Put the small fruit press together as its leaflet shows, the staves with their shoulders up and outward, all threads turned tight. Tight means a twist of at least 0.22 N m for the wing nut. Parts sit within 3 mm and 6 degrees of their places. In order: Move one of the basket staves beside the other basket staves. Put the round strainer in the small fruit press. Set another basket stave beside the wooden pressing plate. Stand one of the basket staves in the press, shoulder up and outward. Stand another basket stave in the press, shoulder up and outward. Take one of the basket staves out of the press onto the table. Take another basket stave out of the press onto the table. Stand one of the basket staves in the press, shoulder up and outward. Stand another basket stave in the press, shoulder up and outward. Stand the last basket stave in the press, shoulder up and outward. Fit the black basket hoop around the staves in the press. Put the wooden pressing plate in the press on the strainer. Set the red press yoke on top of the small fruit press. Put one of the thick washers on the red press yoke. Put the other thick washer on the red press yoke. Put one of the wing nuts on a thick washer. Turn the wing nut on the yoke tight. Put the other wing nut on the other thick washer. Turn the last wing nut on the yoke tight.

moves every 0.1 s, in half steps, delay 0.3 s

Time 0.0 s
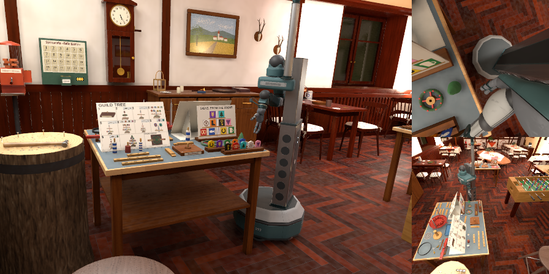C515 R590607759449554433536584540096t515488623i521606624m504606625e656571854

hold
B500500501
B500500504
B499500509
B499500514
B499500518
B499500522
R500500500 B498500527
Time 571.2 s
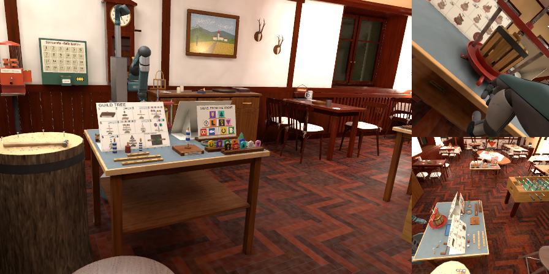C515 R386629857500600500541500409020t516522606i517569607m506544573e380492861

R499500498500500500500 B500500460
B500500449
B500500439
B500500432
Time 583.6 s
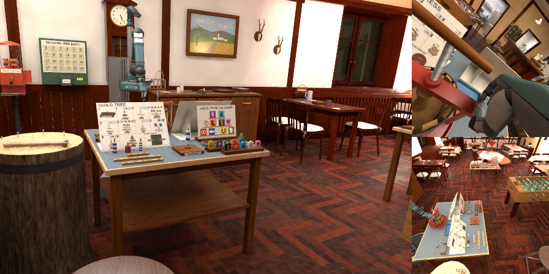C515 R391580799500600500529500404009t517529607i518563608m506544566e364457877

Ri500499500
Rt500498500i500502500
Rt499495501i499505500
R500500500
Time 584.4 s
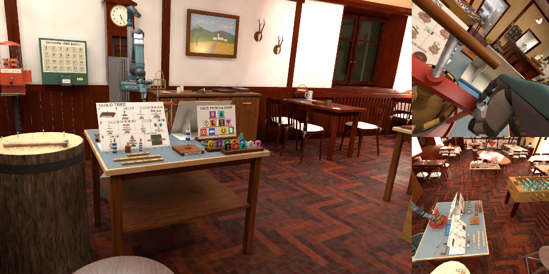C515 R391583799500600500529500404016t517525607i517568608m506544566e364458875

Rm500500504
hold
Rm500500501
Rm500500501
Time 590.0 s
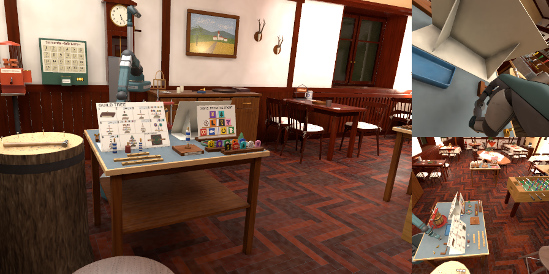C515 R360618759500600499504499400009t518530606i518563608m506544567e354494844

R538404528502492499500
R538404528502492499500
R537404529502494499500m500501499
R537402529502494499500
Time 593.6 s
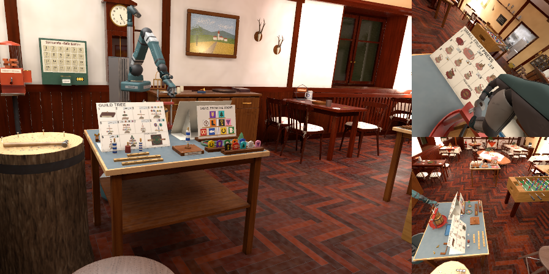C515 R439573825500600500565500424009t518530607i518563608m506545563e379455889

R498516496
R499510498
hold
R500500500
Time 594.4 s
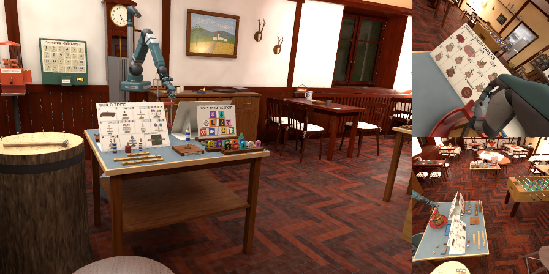C515 R439577824500600500565500424009t518530607i518563608m506545563e380457887

R499504498500502500500
R498502496
R501502497
R504502498
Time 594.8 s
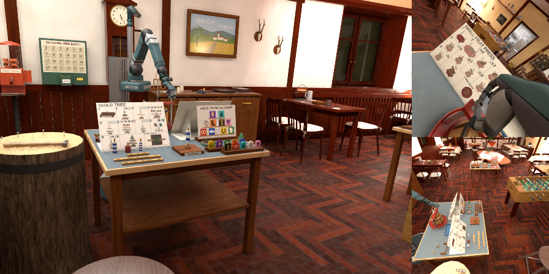C515 R438577824500600500565500424009t518530607i518563608m506545563e381457886

R504502500500498500500
R504502503
R502502504
R500504504
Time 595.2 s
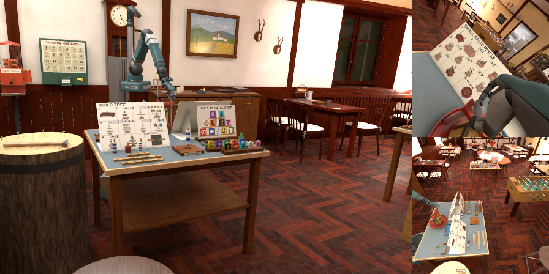C515 R439578824500600500565500424009t518530607i519563608m506545563e381457886

R497504504
R496502500
R496502497
R499502498t500503499
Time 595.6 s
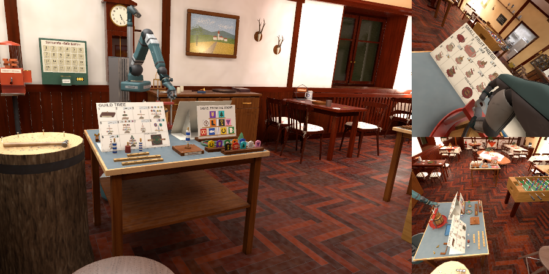C515 R439578824500600500565500424009t517530607i519563608m506545563e381457886

R501504497
R502506499
R500506500
R500504500
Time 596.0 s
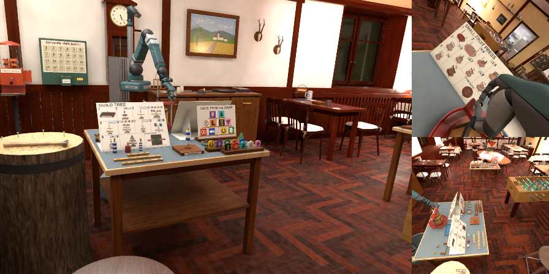C515 R438579824500600500565500424009t517530607i519563608m506545563e381458886

R500502500
hold
hold
R500510500
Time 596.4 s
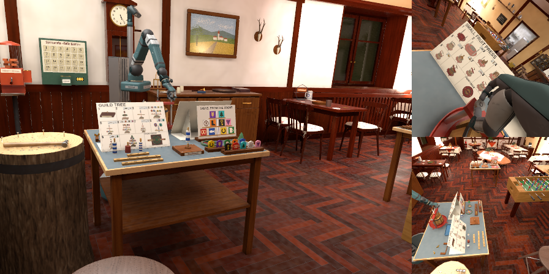C515 R439580824500600500565500424009t517530607i519562608m506545563e382458885

R500520500t500503499i500494497
R500516500t500501500i500498499
Rt500499500i500501500
Rt499496501i500503500
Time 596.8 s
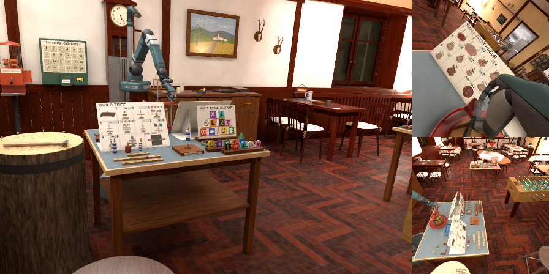C515 R439581824500600500565500424009t517530607i519562608m506545563e383459884

Rt499495500i500505500
hold
Rt500499499i500503500m500499503
Rm500499507
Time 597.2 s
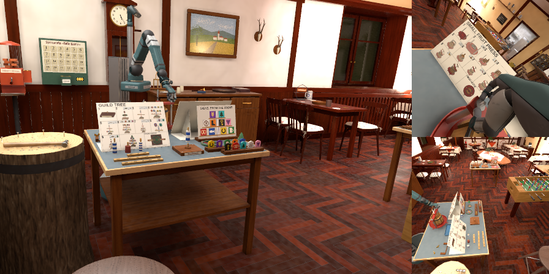C515 R439583824500600500565500424012t517527608i518565608m506545563e383459884

Ri499501499m500498507
Rm500499507
Ri499500500m500500505
Rm500501504
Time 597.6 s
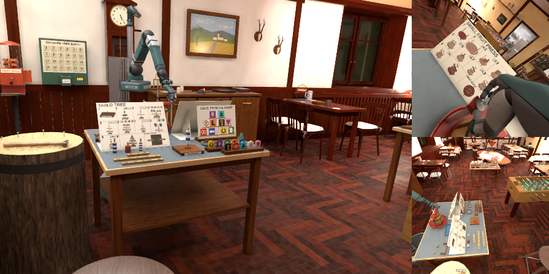C515 R439583824500600500565500424016t517525607i518568608m506543567e383459884

hold
R500496500
R500480500
R500464500
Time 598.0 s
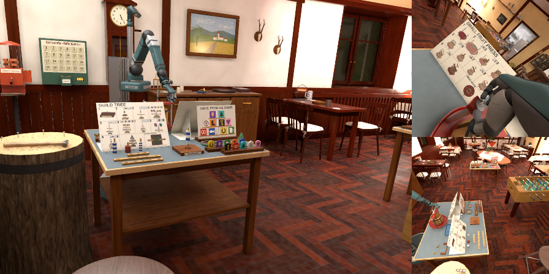C515 R439583824500600500565500424016t517525607i517568608m506543573e383459884

R498460501
R500464500
R499480498
R500494500500500500500
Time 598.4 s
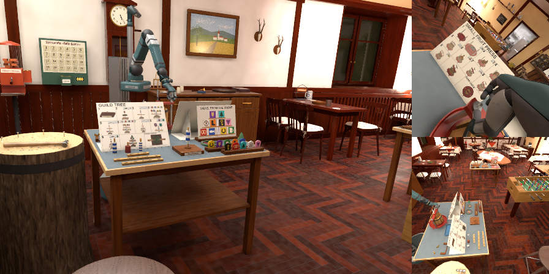C515 R439577824500600500565500424016t517525607i517568608m506544574e380457887

hold
hold
hold
Rt501498504i499504506
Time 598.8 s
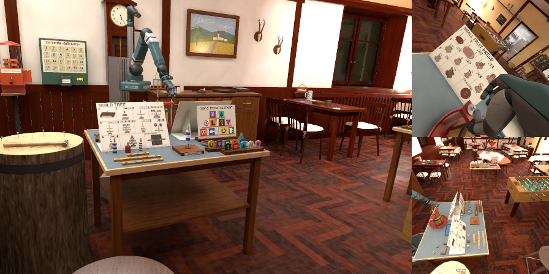C515 R439574824500600500565500424016t517525607i517568608m506544574e379455888

Rt501488513i498515514
Rt500475517i498529516
Rt500469513i499531509
Rt500473504
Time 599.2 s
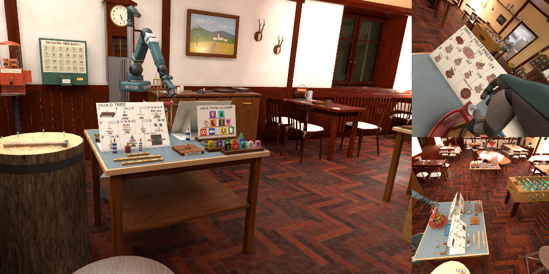C515 R439574824500600500565500424018t517524609i516571611m506544574e379455888

Rt498485499i501509499
hold
hold
hold
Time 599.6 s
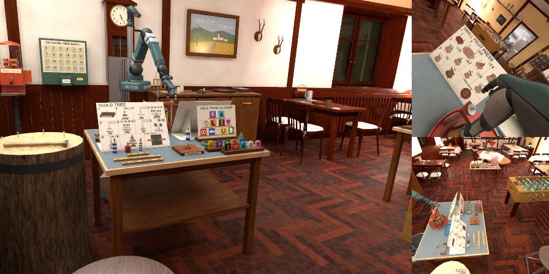C515 R439574824500600500565500424067t518492624i515604624m506544574e379455888

hold
hold
hold
hold
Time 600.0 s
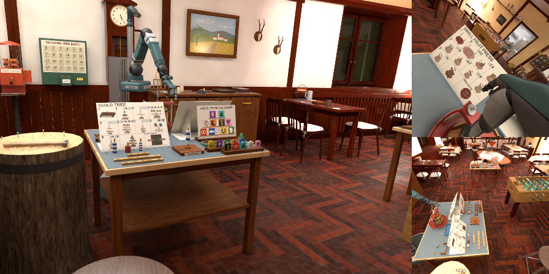C515 R439574824500600500565500424071t515488623i515605624m506544574e379455888

hold
hold
hold
hold
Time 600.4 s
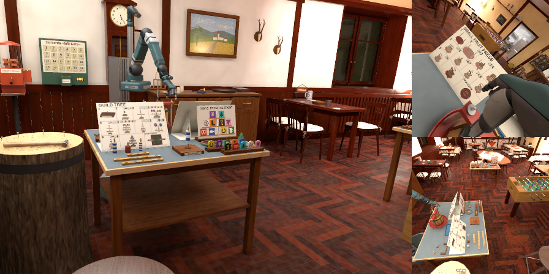C515 R439574824500600500565500424071t515488623i515605624m506544574e379455888

hold
hold
hold
hold
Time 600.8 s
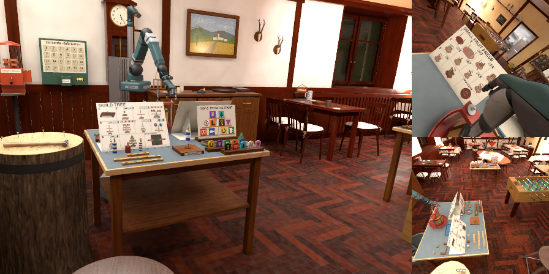C515 R439574824500600500565500424071t515488623i515605624m506544574e379455888

hold
hold
hold
hold
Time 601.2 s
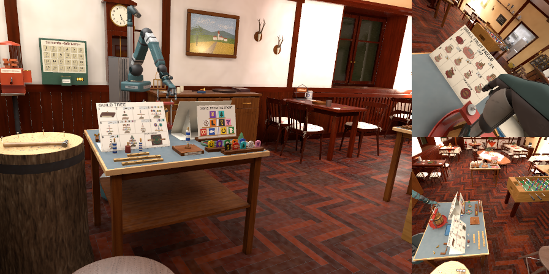C515 R439574824500600500565500424071t515488623i515605624m506544574e379455888

hold
hold
hold
R500474500t500501500i500499500
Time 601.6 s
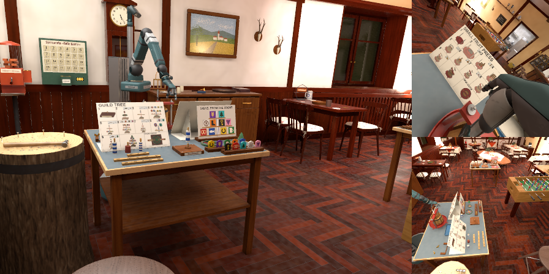C515 R439574824500600500565500424071t515488623i515605624m506544574e379455888

R497444499t500503501i500497501
R487420495500504500500i500497501
R475414490500506500500t500504501i500495501
R454426483500510500500t500507502i500492502
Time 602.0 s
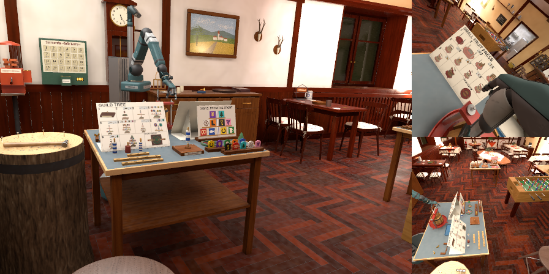C515 R439570824500600500565500424070t515489623i515604624m506544574e376453891

R430446476500516500500t500506500i500495500
R411474473501520502500t500504501i500496501
R401496471501522502500t500501499i500497499
R401510462500522500500t500502500
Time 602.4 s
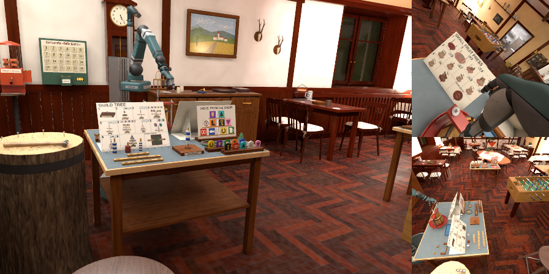C515 R431554821500600500560499420061t515494625i515598626m506544574e367448899

R401516453500524500500t500502499i500497499
R407518443501524502500t500503500i500498500
R414518433501522502500t500503499i500496500
R420518424498520501500t500504500
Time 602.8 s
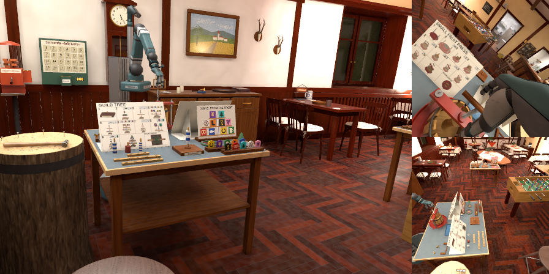C515 R412553814501600500546500411055t516498625i515593625m506544574e362447899

R424516417498520501500t500504500i500495500
R426518418500518500500t500505500
R427522420500518500500i500495500
R428532422498516501500t500504500
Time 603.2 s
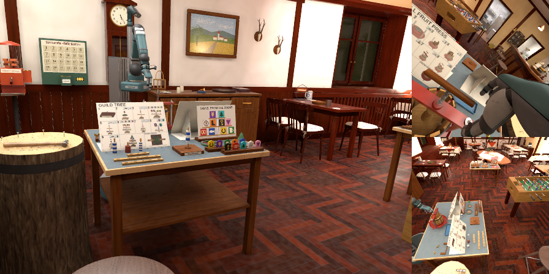C515 R395556800500600500531500405049t516502624i516590625m506544574e360450890

R428540426498516501500t499505500i499495500
R429552433498514501500
R432562440498514501500t500504500i500495500
R439572448498512501500t500504500
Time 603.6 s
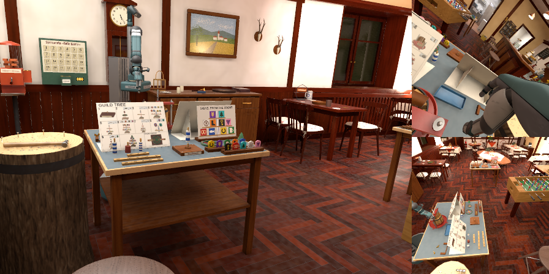C515 R381562783500600501519501402042t516507624i516584625m506544574e358456877

R443580452498510501500t500504500i500496500
R447586459498510501500i500497500
R448588463498510501500t500504500i500496500
R449590465498510501500t500504500
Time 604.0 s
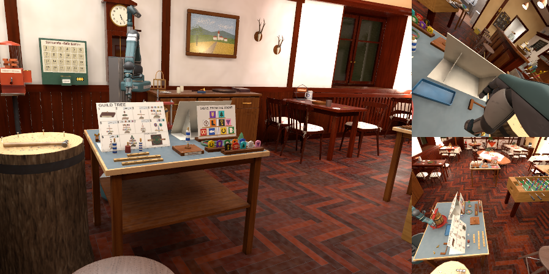C515 R368575770500600501509501400035t515512624i515579625m506544574e355467863

R449588465498508501500t500504500i500495500
R447590466498508501500t500504500
R447588468498508501500t500504500i500496500
R447588470498510501500t500504500i500497500
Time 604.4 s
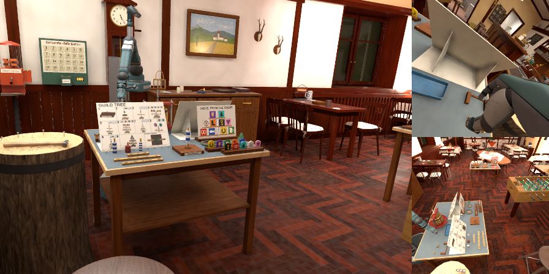C515 R358594762500600501502501400029t515516624i515576625m506544574e351480851

R450584471498508501500t500504500i500497500
R457568477498506501500t500504500
R468550485498506501500t500502500i500498500
R480530492t501506499i501494499m500500498
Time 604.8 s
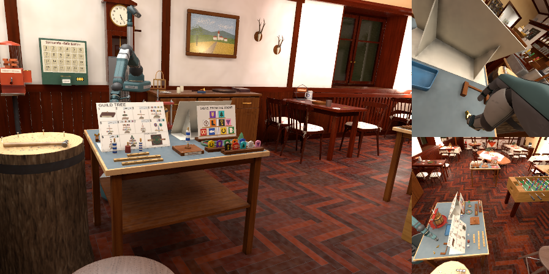C515 R347612755500600501496501400022t515520624i515571625m506544574e346497843

R489518496t500502500i500499500m500500501
R494508496t500505499i500495499m500500499
Rt500501500i499500500m500500501
Rt500499500i500502500
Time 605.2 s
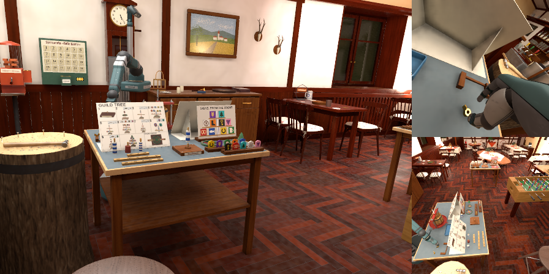C515 R341621752500600500493500400016t515525624i516567625m506544573e344504840

Ri500503501
R500500500
hold
R500504500
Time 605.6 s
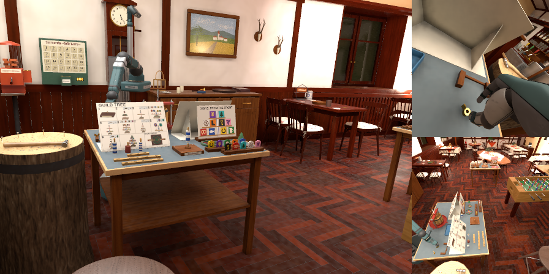C515 R340622752500600500493500400014t515526624i515568625m506543574e344505840

R500516500
R500528500
R500536500
R500538500
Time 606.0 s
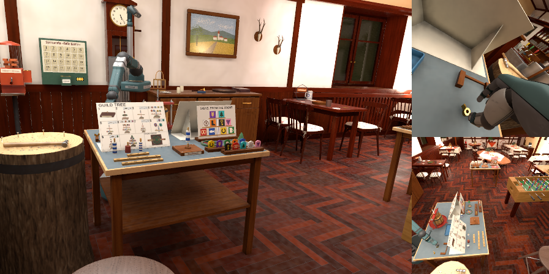C515 R340623752500600500493500400016t515525624i516569626m506544574e344506840

R500534500
R498528501
R498518501
hold
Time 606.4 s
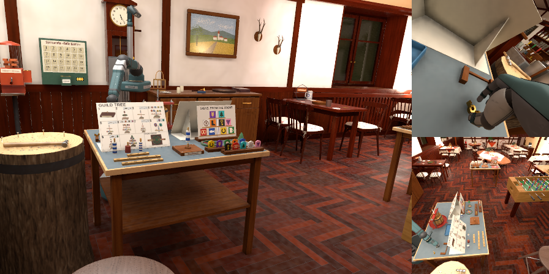C515 R340631751500600500493500400017t515525624i516569626m506544574e344513838

R501502502
Rt500505500i500495500
hold
hold
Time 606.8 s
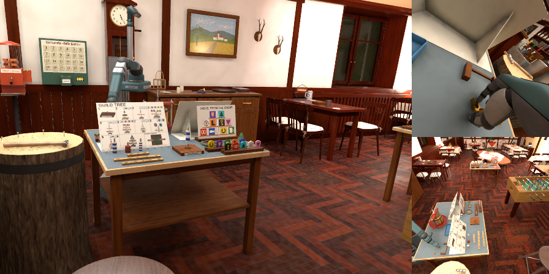C515 R340633751500600500493500400016t515525624i516568625m506544574e343514838

Rt500504500i500494499
Rt500503500i500494500
Rt500503500
Rt500503500i501495500
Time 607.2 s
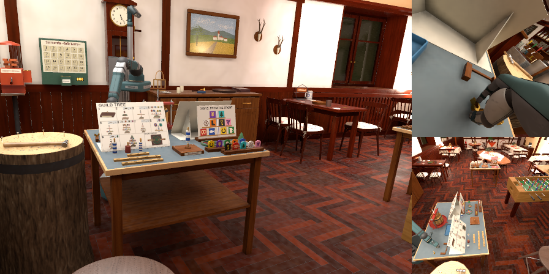C515 R340633751500600500493500400010t515529624i516565626m506544574e343514838

Rt500501500i501497499
Rt500505498i501493497m500500498
Rt500509497i501490496m500500497
R500498500
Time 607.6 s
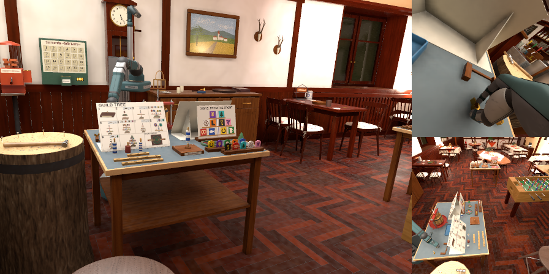C515 R340633751500600500493499400006t515531624i516562626m506544574e343514838

R500476500t500510497m500500497
R503448501t501509498m500500497
R510426506m500500497
R519418515500498500500m500500497
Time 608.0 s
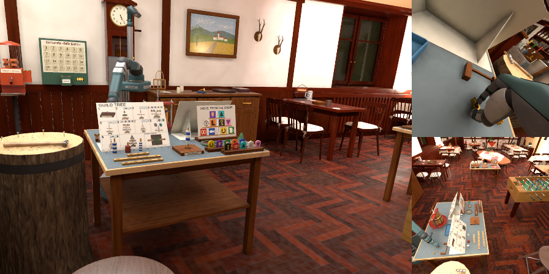C515 R340633752500600500493500400004t515532624i516560625m507544571e343513838

R528410524500496500500
R535404530502494499500m500500497
R538400532502494499500
R541400533502494499500m500500497
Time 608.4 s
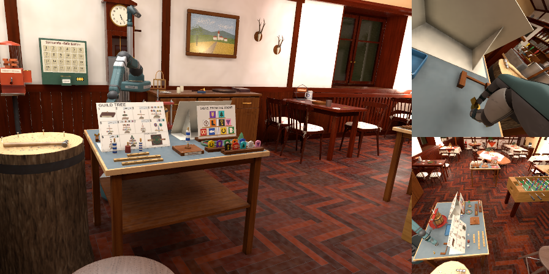C515 R343617754500600499494499400004t516532624i516560625m507544568e345497843

R543404537502492499500
R549408541502492499500
R558416545500490500500m500501498
R566426552501488502500
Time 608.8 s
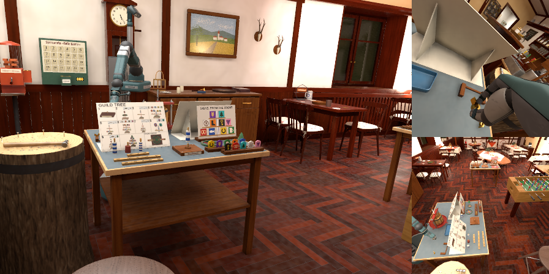C515 R351596761500600499498499400004t516532624i516560625m507544565e349478853

R573438558503486501500
R577450562502484499500
R582460567502484499500
R582470571502482499500
